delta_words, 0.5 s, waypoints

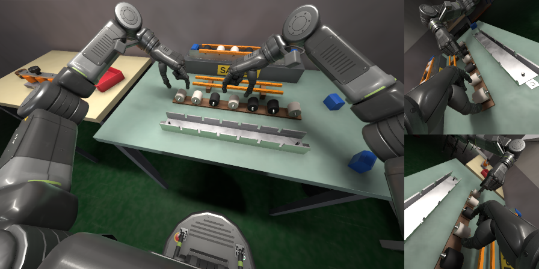R 106 311 399, -9 100 2, -97 -9 23, 40, tips 15 8 125, 15 84 125, 6 43 74, -10 40 66, -21 39 60. L -105 311 449, 9 100 -2, -97 9 23, 40, tips 15 -8 125, 15 -84 125, 6 -44 74, -10 -40 66, -22 -39 60. Base. Camera 388, -4 82 57, 100 4 0

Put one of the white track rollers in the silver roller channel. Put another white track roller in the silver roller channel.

R down 2 tipaway 0 close 6t500504500i500498500m501500500r500500500l500499499 L down 2 close 6t500496500i500502500m501500500r500500500l501499500 B500500500
